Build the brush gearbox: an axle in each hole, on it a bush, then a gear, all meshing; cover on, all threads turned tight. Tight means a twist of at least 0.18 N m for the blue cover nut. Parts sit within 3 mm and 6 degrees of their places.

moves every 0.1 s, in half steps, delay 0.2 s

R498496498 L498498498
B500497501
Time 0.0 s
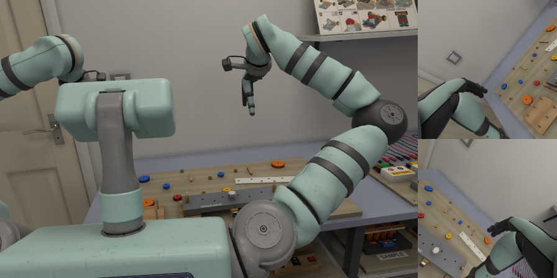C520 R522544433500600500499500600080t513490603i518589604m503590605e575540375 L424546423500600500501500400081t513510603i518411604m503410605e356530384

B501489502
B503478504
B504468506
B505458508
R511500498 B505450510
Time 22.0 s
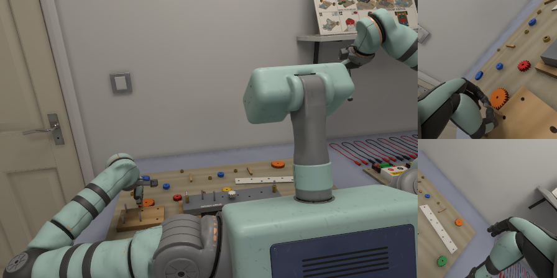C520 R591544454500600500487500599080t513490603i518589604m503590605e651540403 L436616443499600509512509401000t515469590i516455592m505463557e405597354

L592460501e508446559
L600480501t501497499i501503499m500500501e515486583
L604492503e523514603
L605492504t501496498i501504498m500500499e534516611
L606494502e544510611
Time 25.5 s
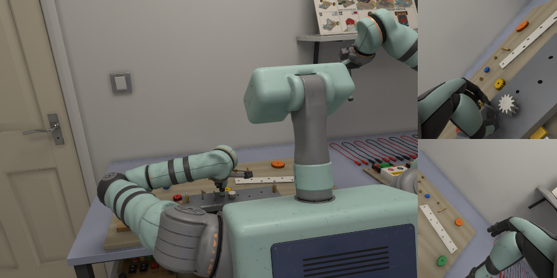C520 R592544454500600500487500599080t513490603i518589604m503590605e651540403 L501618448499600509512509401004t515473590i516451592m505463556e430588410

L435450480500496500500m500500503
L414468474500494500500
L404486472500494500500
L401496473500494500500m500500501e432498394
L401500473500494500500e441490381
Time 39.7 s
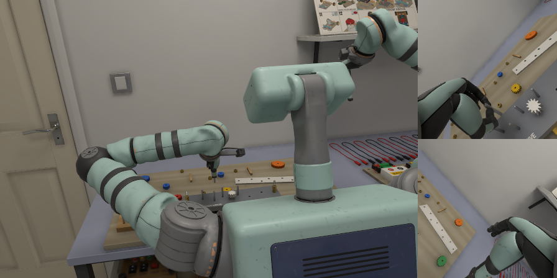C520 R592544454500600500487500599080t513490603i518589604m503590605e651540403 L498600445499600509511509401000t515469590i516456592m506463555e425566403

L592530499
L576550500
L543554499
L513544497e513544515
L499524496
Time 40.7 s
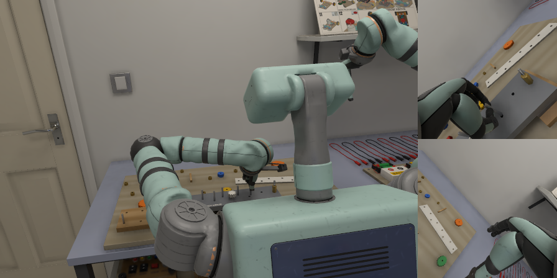C520 R592544454500600500487500599080t513490603i518589604m503590605e651540403 L524613446499600509511509401000t515469590i516456592m506463555e452568423

L496496497
L495496497
hold
L498498498
hold
hold
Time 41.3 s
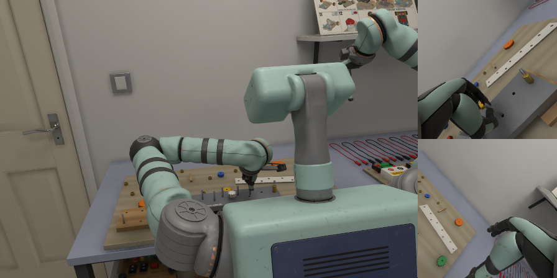C520 R592544454500600500487500599080t513490603i518589604m503590605e651540403 L523613446499600509511509401000t515469590i516456592m506463555e451569423

L496500499
L496502499
L496506499
L498508498
L498504498
hold
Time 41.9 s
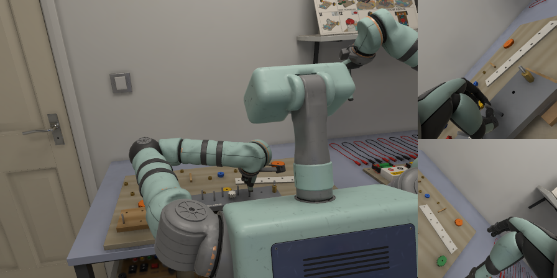C520 R592544454500600500487500599080t513490603i518589604m503590605e651540403 L523615446499600509511509401000t515469590i516456592m506463555e451570423

hold
L498502498499500496500
L496508499495500493500t500497499i500503499
L496510499t500499500i500501500
L498508498t500501500i500499500
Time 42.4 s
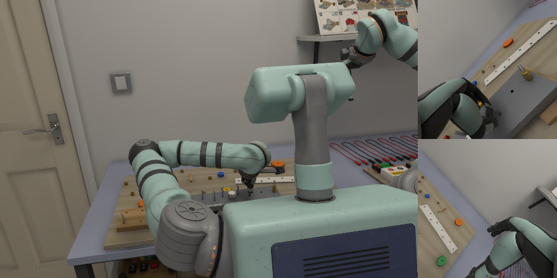C520 R592544454500600500487500599080t513490603i518589604m503590605e651540403 L523616446501600508511508401000t515469590i516456592m506463555e450571423

L499504496t500501500
Lt500502499i500498499
L498498498t500503500i499497500
L498494498t500505500i499494500m500500501
L496476497t500503500i499494500m500501504
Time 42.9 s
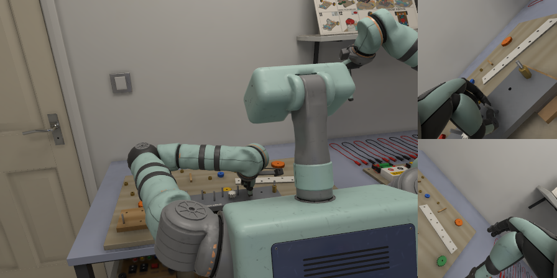C520 R592544454500600500487500599080t513490603i518589604m503590605e651540403 L522618446502600507512507401000t514471590i516454592m506463555e449574423

L489456496t500501500m500500505
L457448491m500500505
L422452483m500500504e422486453
L398470480e403502435
L390490481502500502500e398514421
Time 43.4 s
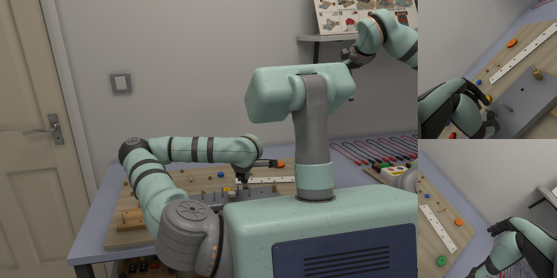C520 R592544454500600500487500599080t513490603i518589604m503590605e651540403 L516610445502600507512507401007t514474590i515447592m506463560e445568419

L388498480e401522408
L392500479e409524397
L410500481e434560417
L425498486e460610447
L427500489500498502500e471616451
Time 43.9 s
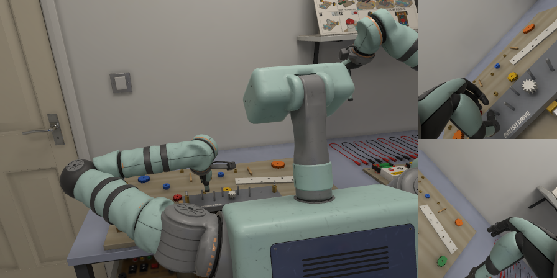C520 R592544454500600500487500599080t513490603i518589604m503590605e651540403 L487608439502600508511508401007t514474590i515447592m506464562e418571396

L413504486e467580422
L400502481502498502500e463546392
L392500477e473544388
L390500479502500502500e488562401
L388502480e504576421
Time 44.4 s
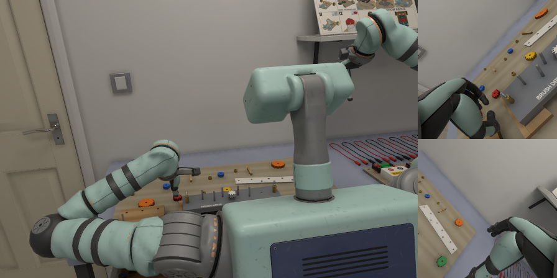C520 R592544454500600500487500599080t513490603i518589604m503590605e651540403 L463608435501600508511508401007t514474590i515447592m506464562e408593373

L387504482500498502500e513578437
L390512481499498504500e521574449
L396522480e525572458
L422532483e526564473
L457538489
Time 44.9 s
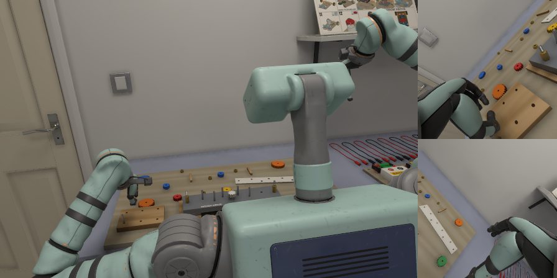C520 R591544454500600500487500599080t513490603i518589604m503590605e651540403 L433610429500600509511509401007t514474590i515447592m506464562e409612351

L482528496500498502500
hold
hold
hold
hold
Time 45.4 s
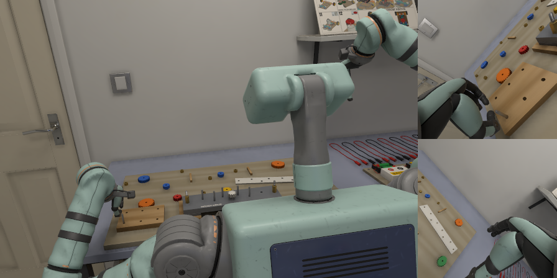C520 R591544454500600500487500599080t513490603i518589604m503590605e651540403 L425617428499600509511509401007t514474590i515447592m506464562e414623347

L500498498
L500502498
L502516500
L502528500t500496500i500504500
L500532498i500505500
L500526498e522532501
